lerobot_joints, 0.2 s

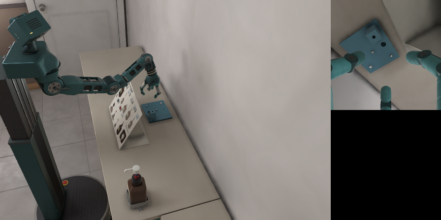R joints -29 59 59 -29 -107 -113, 592 258 247, -10 17 -98, -65 74 19, 70, tips 0 -44 152, 37 22 152, -38 22 152. Torso joints 704. Base. Camera 463 -1207 1377, 12 75 -66, 99 -13 3
{"j1.pos": -28.9, "j2.pos": 59.3, "j3.pos": 59.0, "j4.pos": -29.1, "j5.pos": -107.4, "j6.pos": -113.1, "grip.pos": 48, "thumb_x.pos": 0.0, "thumb_y.pos": -43.8, "thumb_z.pos": 152.2, "index_x.pos": 37.3, "index_y.pos": 21.5, "index_z.pos": 152.4, "middle_x.pos": -37.7, "middle_y.pos": 21.8, "middle_z.pos": 152.1, "t1.pos": 703.5, "forward.pos": 0.0, "left.pos": 0.0, "turn_left.pos": 0.0}

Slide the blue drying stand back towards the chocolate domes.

{"done": true}
